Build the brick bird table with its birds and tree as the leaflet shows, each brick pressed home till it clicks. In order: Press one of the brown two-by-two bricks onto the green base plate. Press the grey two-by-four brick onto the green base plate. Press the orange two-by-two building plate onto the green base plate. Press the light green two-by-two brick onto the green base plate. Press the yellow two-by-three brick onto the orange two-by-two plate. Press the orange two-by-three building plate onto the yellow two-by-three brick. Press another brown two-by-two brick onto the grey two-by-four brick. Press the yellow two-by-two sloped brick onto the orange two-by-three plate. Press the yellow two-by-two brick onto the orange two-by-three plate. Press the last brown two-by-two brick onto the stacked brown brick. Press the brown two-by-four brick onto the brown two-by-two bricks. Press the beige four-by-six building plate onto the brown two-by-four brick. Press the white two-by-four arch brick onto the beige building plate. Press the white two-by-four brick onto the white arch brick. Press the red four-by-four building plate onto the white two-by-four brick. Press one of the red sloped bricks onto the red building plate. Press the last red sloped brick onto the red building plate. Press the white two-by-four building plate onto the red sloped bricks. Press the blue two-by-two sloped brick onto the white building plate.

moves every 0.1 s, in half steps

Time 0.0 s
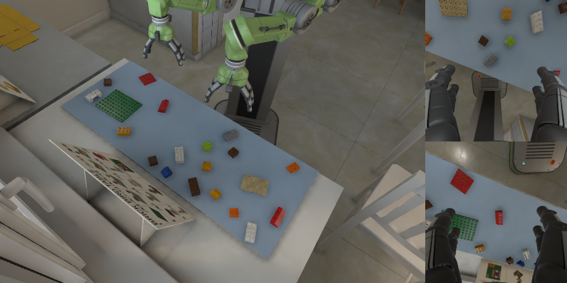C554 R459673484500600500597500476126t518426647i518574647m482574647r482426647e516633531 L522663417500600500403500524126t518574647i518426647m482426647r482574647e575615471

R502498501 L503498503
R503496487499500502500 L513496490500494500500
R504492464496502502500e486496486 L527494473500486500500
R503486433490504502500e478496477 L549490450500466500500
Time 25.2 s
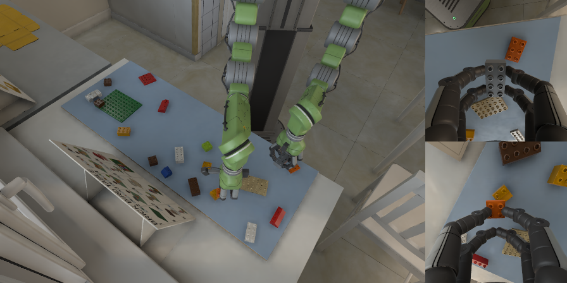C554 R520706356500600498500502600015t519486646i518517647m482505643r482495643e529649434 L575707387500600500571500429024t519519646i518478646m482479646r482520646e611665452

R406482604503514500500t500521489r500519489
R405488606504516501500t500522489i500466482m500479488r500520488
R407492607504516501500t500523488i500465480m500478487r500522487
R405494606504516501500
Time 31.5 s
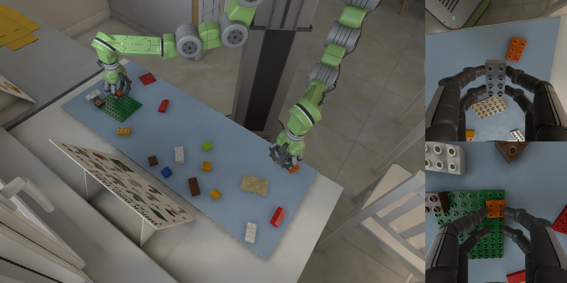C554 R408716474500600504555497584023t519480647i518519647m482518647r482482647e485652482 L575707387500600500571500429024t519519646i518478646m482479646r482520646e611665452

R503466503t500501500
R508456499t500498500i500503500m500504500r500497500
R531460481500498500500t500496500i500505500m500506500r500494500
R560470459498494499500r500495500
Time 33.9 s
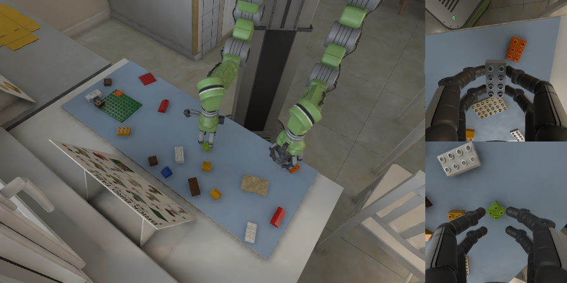C554 R506707408499600500516500599031t519476647i518524647m482524647r482476647e531660479 L575707387500600500571500429024t519519646i518479646m482479646r482520646e611665452

hold
hold
R502526501 L518492481500508500500
R502552501500502500500 L536484457500518500500
R502552501 L554472431500532500500
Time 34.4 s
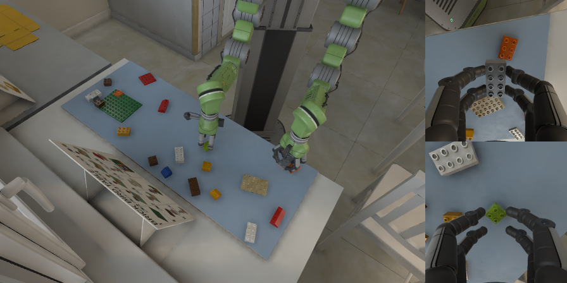C554 R506712408500600500517500599031t519476647i518524647m482524647r482476647e531663479 L579705383500600500566500425024t519519646i518479646m482479646r482520646e612663449

R502536501t500503500i500497500m500497500r500503500 L569468417501544498500
R503522503t500505500i500495500m500495500r500505500 L567476418501542498500
R502510501t500505500i500495500m500495500r500505500 L556494435500532500500
R500502503t500505500i500495500m500495500r500505500 L536506460500518500500
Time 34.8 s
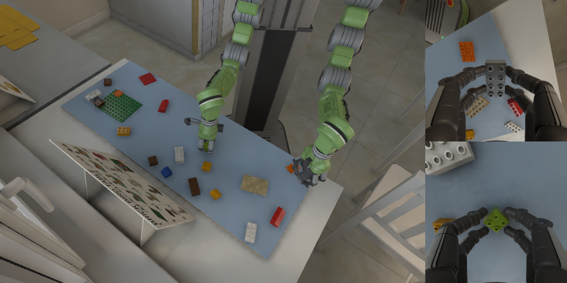C554 R506718408500600500517500599023t519480647i518520647m482520647r482480647e531665480 L592702366501600501543501410024t519519646i518479646m482479646r482520646e615654437

Rt500505500i500495500m500495500r500505500 L518512481
Rt500505500i500495500m500495500r500505500 L507508495
R502500501t500505500i500495500m500495500r500505500 L503502500497500500500
Rt500505500i500495500m500494500r500505500
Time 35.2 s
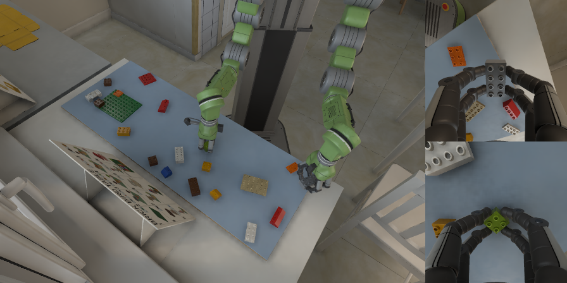C554 R506718408500600500517500599012t519486647i518515647m482515647r482485647e531665480 L594703363501600501540501408024t519519646i518479646m482479646r482520646e616654435

Rt500503500i500499500m500494500r500505500
Rt500501499i500498499m500498499r500501499
R502498501t500513494i500481492m500482492r500517492
R502492501t500523487i500467481m500468480r500532481
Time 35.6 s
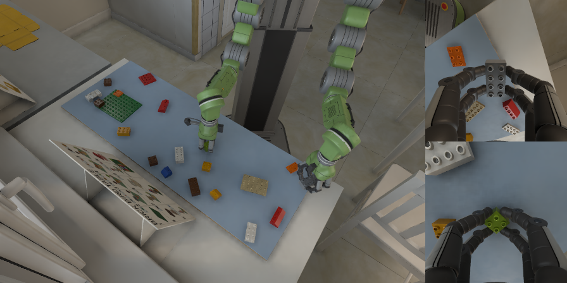C554 R506718408500600500517500599009t519488647i518513647m482512647r482488646e531665480 L594703363501600501540500408024t519519646i518479646m482479646r482520646e616654435

R500484503i500467481m500468481
R500470503i500470482m500470482
R506458499498498499500i500471483m500471483
R524446486500486500500t498519490
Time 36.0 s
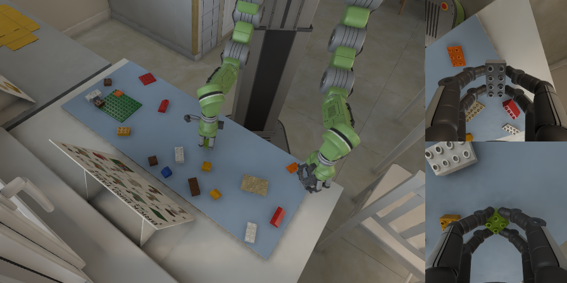C554 R506713408500600499517501599003t520491645i518511645m482510646r482489646e531663480 L594703363501600501540500408024t519519646i518479646m482479646r482520646e616654435

R548440470500470500500
R571438452500452500500i500471484
R587444442500442500500t499521489i500469482m500469481r500533480
R584464445500450500500
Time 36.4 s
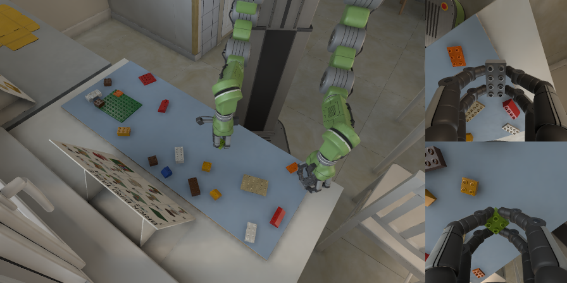C554 R519701399500600500485500599003t520491645i518511645m482510646r482489646e532656473 L594703363501600501540500408024t519519646i518479646m482479646r482520646e616654435

R568488455501464498500
R544506472500482497500t498523487i500465479m500465478r500536477
R524510486t498525485i500462475m500462474r500539473
R510506498t498527483i500460472m500461472r500541471
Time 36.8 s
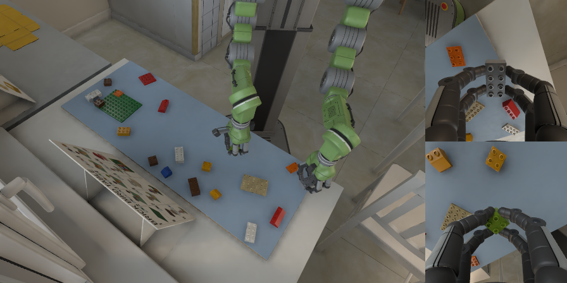C554 R530700392500600500469500595003t520492645i518511645m482510646r482489646e534655467 L594704363501600501540500408024t519519646i518479646m482479646r482520646e616654435

Rt498522488i501466480m501467479r501535478
Rt498518490i501471483m501471483r501530482
Ri501471483m501471483r501530482
Ri501470483m501471483r501530482
B500498495
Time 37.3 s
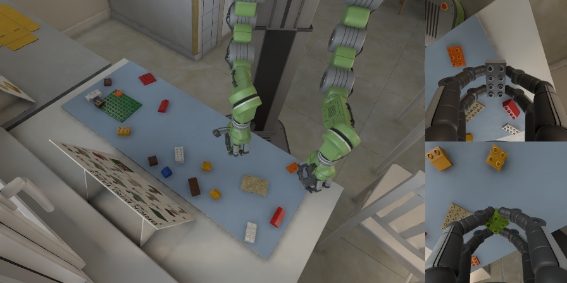C554 R530701392501600500469500595003t520491645i518511645m482510646r482489646e534656467 L594703363501600501540500408024t519519646i518479646m482479646r482520646e616654435

B500494487
R499500502 B500489476
Ri501471483m501471483r501531482 B499485466
Ri501471483m501471483r501531482 L495498503 B499481457
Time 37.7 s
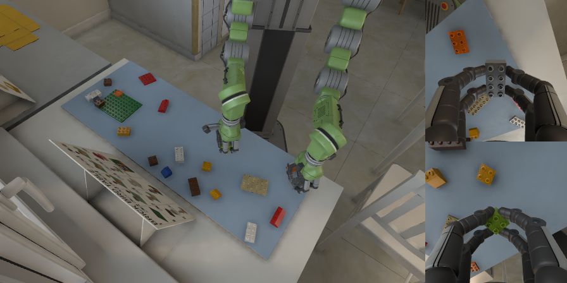C554 R519701395500600500476500597003t520491645i518511645m482510646r482489646e527656470 L581703363500600501534501406024t519519646i518479646m482479646r482520646e607654433

Ri501471483m501471483r501531482 B498478449
Ri501471483m501471483r501531482 B498474442
Ri501471483m501471483r501531482 B497471435
Rt497519490i501471484m501471483r501531482 B497469429
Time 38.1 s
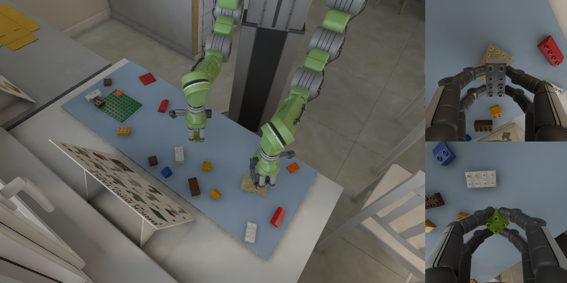C554 R490701408500600500492500600003t520491645i518511645m482510646r482489646e510656481 L546703366501600501518501402024t519519646i518479646m482479646r482520646e583654432

Ri502471484m502471483r501531482 B497467424
Ri502471484m502471483r502531482 B497466421
Ri502471484m502471483r502531482 B496464418
Ri502471484m502471483r502531482 B496464417
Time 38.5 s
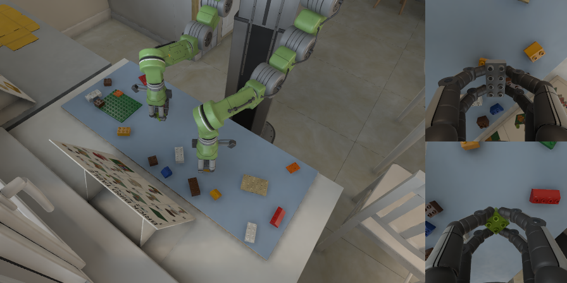C554 R454701434500600500515500599004t520491645i518511645m482510646r482489646e491656501 L499704381501600501495501400024t519519646i518479646m482479646r482520646e551654435

Ri502471484m502471483r502531482 B496464417
Ri502471484m502471483r502531482 B496465418
Ri502471484m502471483r502531482 B496466421
Ri502471484m502471483r502531482 B497467425
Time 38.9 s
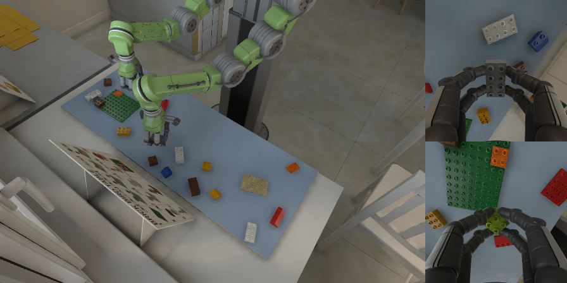C554 R425701470501600499539500592004t520491645i518511645m482510646r482489646e477656525 L455703407501600500471500404024t519519646i518479646m482479646r482520646e519654447

Ri502471484m502471483r502531482 B497469431
Ri502471484m502471483r502531482 B498472436
Ri502471484m502471483r502531482 B498475443
Ri502471484m502471483r502531482 B498479451
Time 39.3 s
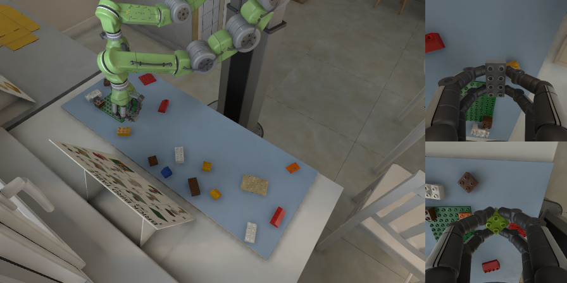C554 R408701503500600499556500583004t520491645i518511645m482510646r482489646e469656546 L425703435501600500453500412024t519519646i518479646m482479646r482520646e495654462

Ri502471484m502471483r502531482 Lt499470485i501545471m501543473r501459476 B499483460
Ri502471484m502471483r502531482 Li501545471m501543473r501459476 B499487469
Ri502471484m502471483r502531482 Li501545471m501543473r501459476 B500490479
Ri502471484m502471483r502531482 Li501544472m501543473r501459476 B500495489
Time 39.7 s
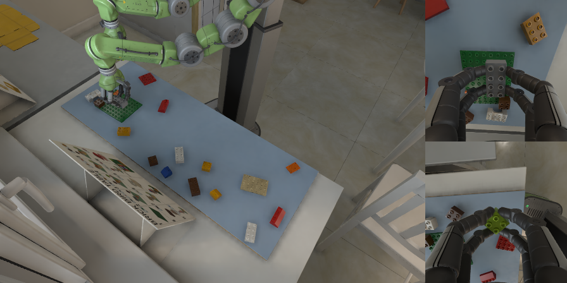C554 R402701520500600499564500577004t520491645i518511645m482510646r482489646e467656558 L413703451501600500445500417024t518519646i518479646m482479646r482520646e485654471

Ri502471484m502471483r502531482
Ri502471484m502471483r502531482
Ri502471484m502471483r502531482
Ri502471484m502471483r502531482
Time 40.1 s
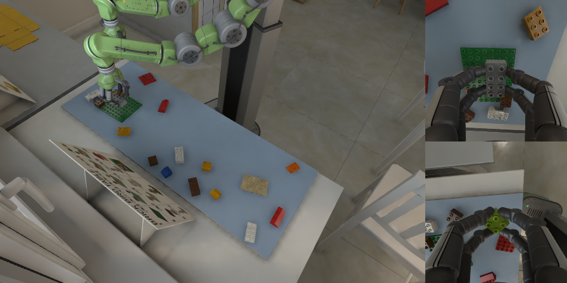C554 R402701520500600500564500577004t520491645i518511645m482510646r482489646e467656558 L412703451501600500444500417024t518519646i518479646m482479646r482520646e485654472

Ri503471484m503471483r502531482
Ri503471484m503471483r503531482
Ri503471484m503471483r503531482
Ri503471484m503471483r503531482
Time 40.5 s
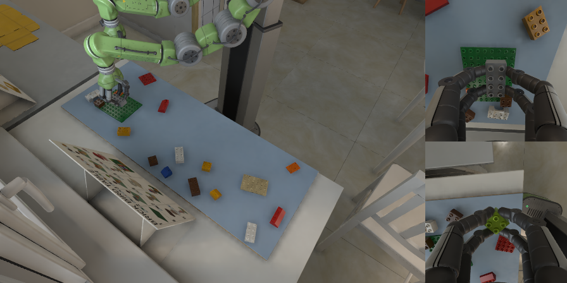C554 R402701521500600499564500577004t520491645i518511645m482510646r482489646e467656558 L412703452501600500444500417024t518519646i518479646m482479646r482520646e485654472

Ri503471484m503471483r503531482
Ri503471484m503471483r503531482
Ri503471484m503471483r503531481 L502502501
Ri503471484m503471483r503531481 L502522501
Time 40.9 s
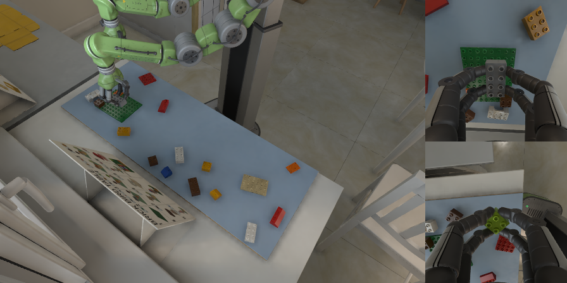C554 R402701521500600499564500577004t520491645i518511645m482510646r482489646e467656558 L412704452501600500444500417024t518519646i518479646m482479646r482520646e485654472

Ri503471484m503471483r503531481 L502542504500502500500
Rt497519490i503471484m503471483r503531481 L502542504
Ri503471484m503471483r503531481 L502528501
Ri503471484m503471483r503531481
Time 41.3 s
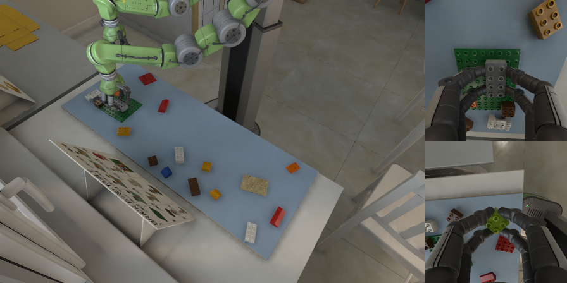C554 R402701521500600499564500577004t519491646i518511645m482511646r482489646e467656558 L412712452501600500443501418024t518519646i518479646m482479646r482520646e485656472

Ri503471484m503471483r503531481 L503502500
Ri503471484m503471483r503531481
Ri503471484m503471483r503531481
Ri503471484m503471483r503531481 L503500503
Ri503471484m503471483r503531481 L503506503499500502500
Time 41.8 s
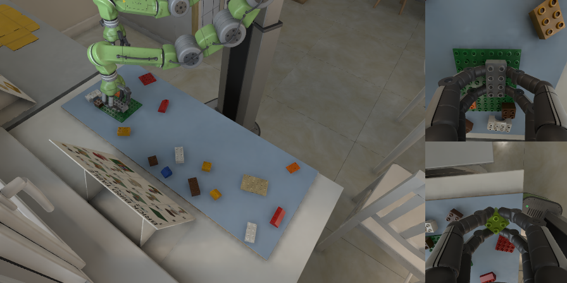C554 R402701521500600499564500577004t519491646i518511645m482511646r482489646e467656558 L412712452501600500443500418024t518519646i518479646m482479646r482520646e485657472

Ri503471484m503471483r503531481 L502514504
Ri503471484m503471483r503531481 L502516504
Ri503471484m503471483r503531481 L502512501
Ri503471484m503471483r503531481 L503510500
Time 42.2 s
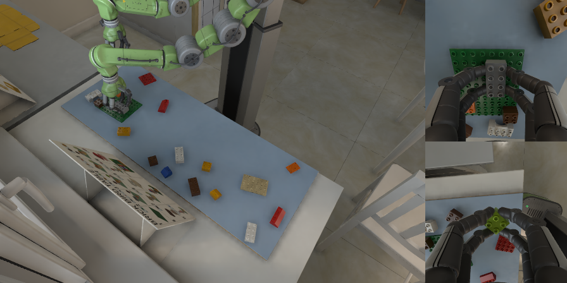C554 R402701521500600499564500577004t519491646i518511645m482511646r482489646e467656558 L412716453501600499443500418024t518519646i518479646m482479646r482520646e486658473

Ri503471484m503471483r503531481 L503508500
Ri504471484m503471483r503531481
Ri504471484m504471483r503531481
Ri504471484m504471483r503531481
Ri504471484m504471483r504531481
Ri504471484m504471483r504531481
Ri504471484m504471483r504531481
Ri504471484m504471483r504531481 L503502500
Ri504471484m504471483r504531481 L503508500
Ri504471484m504471483r504531481 L503516500
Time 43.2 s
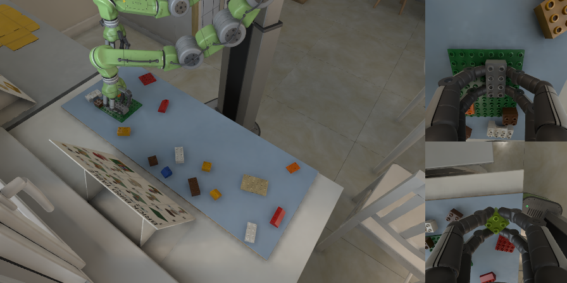C554 R402701521500600499564500577004t519491646i518511645m482511646r482489646e467656558 L412716453500600499444500417024t518519646i518479646m482479645r482520646e486658473

Ri504471484m504471483r504531481 L503524500
Ri504471484m504471483r504531481 L503530500
Ri504471484m504471483r504531481 L503534500t501468483i500543476m500542476r500458475
Ri504471484m504471483r504531481 L503534500
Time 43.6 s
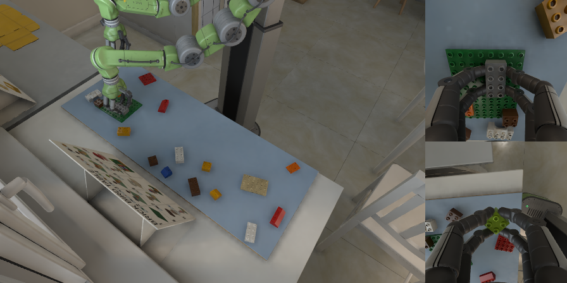C554 R402700521500600499564501577004t519491646i518511645m482511646r482489646e467656558 L412717453500600499444499417024t518519646i518479645m482479645r482519645e485658473

Ri504471484m504471483r504531481 L504534501
Ri504471484m504471483r504531481 L504534501
Ri504471484m504471483r504531481
Ri504471484m504471483r504531481
Rt496519490i504471484m504471483r504531481 L504532501
Ri504471484m504471483r504531481 L504520501
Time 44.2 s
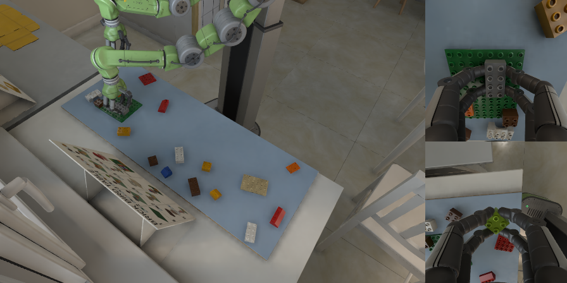C554 R402700521500600499564501577004t519491646i518511645m482511646r482489646e467656558 L412717453499600499443498418024t519518645i518478645m482479645r482519645e485658473

Ri504471484m504470483r504531481 L504508501t500476489i500535484m500534484r500467484
Ri504471485m504470483r504531481 L504502501t500491497i500513496m500513496r500488496
Ri504471484m504470482r504531480 L504500501t500501500i500500501m500500501r500500501
Ri504471484m504470483r504531481 L504498501t500501500i500499500m500499500r500501500
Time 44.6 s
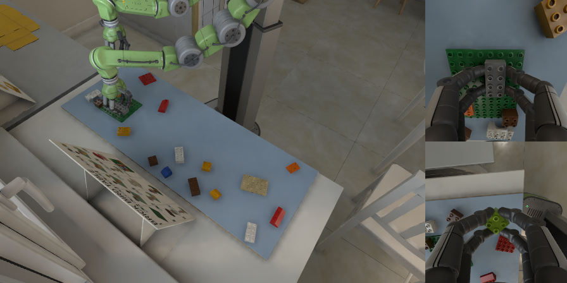C554 R401701521500600500564500577004t519491646i518511646m482511646r482489646e467656558 L412717453501600499443500418027t519520646i518477646m482478646r482520646e486658473

Ri504471484m504470483r504531481 Lt500501500i500499500m500499500r500501500
Ri504471484m504470483r504531481 Lt500501499i500499499m500499499r500501499
Ri504471484m504470483r504531481 Lt500506500i500495500m500495500r500505500
Ri504471484m504470483r504531481 L502492501t500507500i500494500m500493500r500507500
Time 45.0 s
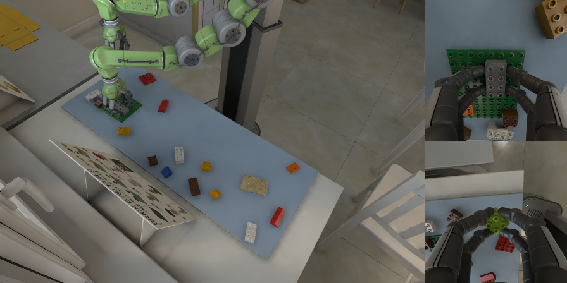C554 R402701521500600499564500577004t519491646i518511646m482511646r482489646e467656558 L412717453501600499443500418035t519525646i518474646m482474646r482524646e486658473

Ri504471484m504470483r504531481 L502482501t500506501i500496501m500494501r500508501
Ri504471484m504470483r504531481 L503466500m500498501r500504501
Ri504471484m504470483r504531481 L504454495500496500500
Ri505471484m504470483r504531481 L511450470500482500500
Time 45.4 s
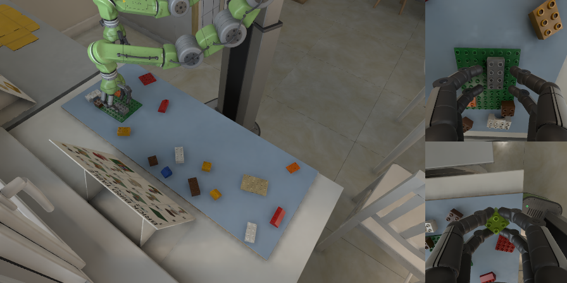C554 R402701521500600499564500577004t519491646i518511646m482511646r482489646e467656558 L412709452500600499446499416042t519529647i518471647m482471647r482530647e486657473

Ri505471484m504470483r504531481 L518452440500464500500r500499500
Ri505471484m504470483r504531481 L528462409500442500500
Ri505471484m504470482r504531481 L533476390500428500500
Ri505471484m504470482r504531481 L531498399500438500500
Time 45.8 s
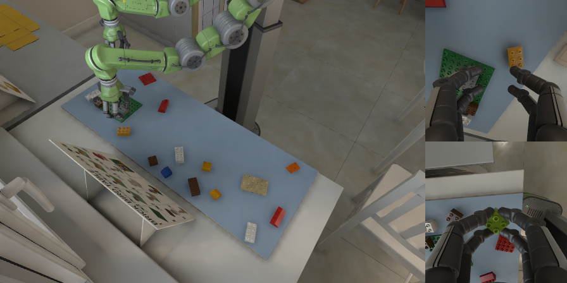C554 R402701521500600499564500577004t519491646i518511646m482511646r482489646e467656558 L418703432500600500486500401042t519529647i518471647m482471647r482529647e487655465

Ri505471484m505470483r504531481 L524514421500458500500
Ri505471484m505470483r504531481 L517518452500478500500
Ri505471484m505470482r504531481 L509514476
Ri505471484m505470482r504531481 L505508494
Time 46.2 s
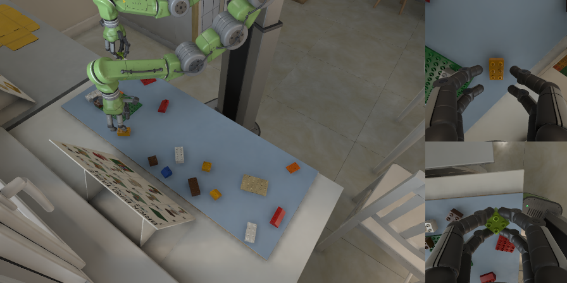C554 R402701521500600499564500577004t519491646i518511646m482511646r482489646e467656558 L421707423500600500500500400042t519529647i518471647m482471647r482529647e488655459

Ri505471484m505470482r504531481
Ri505471484m505470482r504531481
Ri505471484m505470482r504531481
R501498496i505471484m505470482r504531481 L502502501
R497496479500504500500i505471484m505470482r505531481 L502526501500496500500
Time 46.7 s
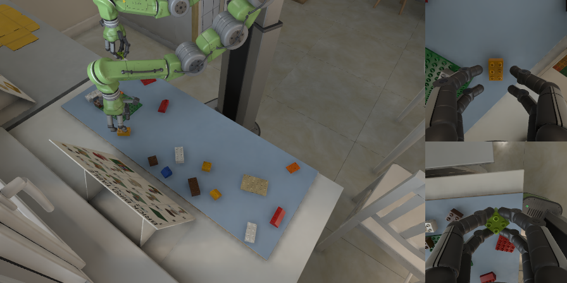C554 R402701520500600499564500577004t519491646i518511646m482511646r482489646e467656558 L421707423500600500499500400042t519529647i518471647m482471647r482529647e488655459

R492496457500508500500i505471484m505470482r505531481 L500550500500494500500
R484494428500518500500i505471484m505470482r505531481 L500552500
R478492404500528500500t497521488i505470482m505468481r504533479 L500536500t500497500i500503500m500503500r500497500
R477492390502536501500t497524486i504466479m504465477r504536475 L502522501t500491500i500509500m500508500r500491500
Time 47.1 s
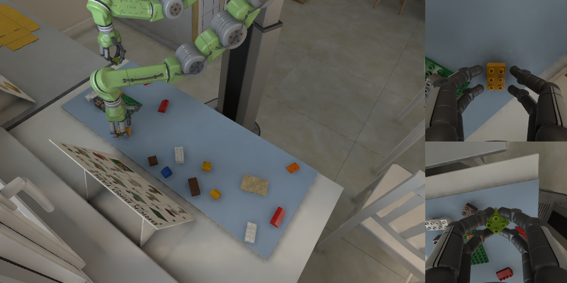C554 R398700506501600500573499568004t519491646i518511646m482511646r482489646e459654550 L420717423501600500502500400041t519529647i518471647m482471647r482529647e488657459

R476496384502542501500t497526484i504462475m504461473r504540471 L503512503t500488500i500512500m500512500r500488500
R474498383499544502500t497527482i504461473m504460471r504541469 L503504503t500489500i500512500m500512500r500488500
R474502383499544502500i504461473m504460471r504541470 Lt500492497i500513496m500513496r500488496
R474510383499542502500t497527483i504461473m504460471r504541470 Lt500480490i500530485m500529486r500471486
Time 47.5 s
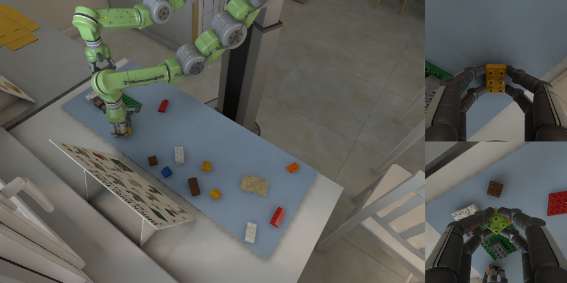C554 R393700481501600502591498542003t519491645i518511646m482511646r482490646e448650532 L420718423500600500502500400027t519521648i518478648m482478648r482521648e488657459

R476518387499538502500i504461473m504460471r504541469 Lt500469482i500543473m500542473r500458473
R479522405497526503500i504461473m504460471r504541469 L503492500r500458474
R486522429496514502500i504461473m504460471r504541469 L503482500m500541475
R492518457496506502500i504461473m504460471r504541469 L503468503
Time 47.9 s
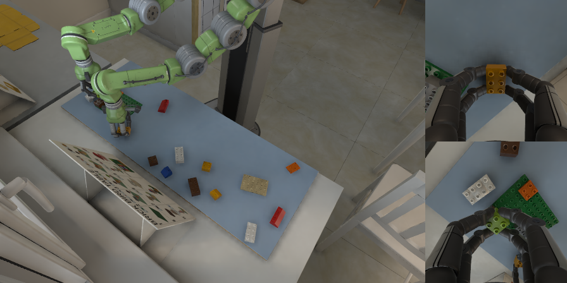C554 R389705461502600503597497524003t519491645i518511646m482511646r482490645e440641517 L421717423500600500502500400024t519520646i518479646m482479646r482520646e489657459

R496510476i504461473m504460471r504541469 L502456504
R498506493i504461473m504460471r504541469 L502450504
Rt497524485i504464476m504462474r504538473 L502446501
R502500504t497519490i505471484m505470482r505531481 L500446500
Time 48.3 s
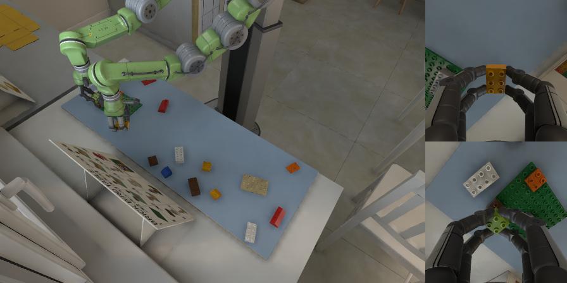C554 R388707457501600502597498523003t519491645i518511646m482511646r482490646e438639514 L421707423500600500502500400024t519520646i518479646m482479646r482520646e488655459

R503498503499500502500t497518490i505472484m505470482r505531481 L500450500
Ri505471484m505470482r505531481 L502464501
Ri505471484m505470482r505531481 L503478503
Ri505472484m505470482r505531481
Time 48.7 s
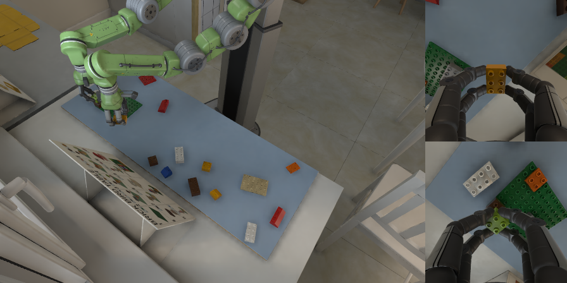C554 R388707457501600501597499523004t519491645i518511646m482511646r482489646e439639515 L421700423500600500502500400024t519520646i518479646m482479646r482520646e487653459

Ri505472484m505470482r505531481 L502496501
Ri505472484m505470482r505531481
Ri505472484m505470482r505531481
Ri505472484m505470482r505531481
Ri505472484m505470482r505531481
R501498506i505472484m505470482r505531481
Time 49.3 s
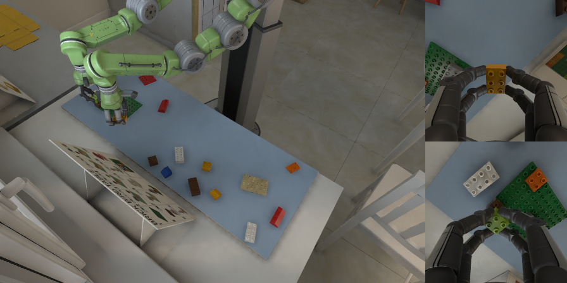C554 R388707457501600501597499523004t519491645i518511646m482511646r482489646e439639515 L420699423500600500502500400024t519520646i518479646m482479646r482520646e487652459

Ri505472484m505470482r505531480 L502498504
Ri505472484m505470482r505531480
Ri505472484m505470482r505531480
Ri505472484m505470482r505531481
Ri505472484m505470482r505531481
R502504507500502500500i505472484m505470482r505531481
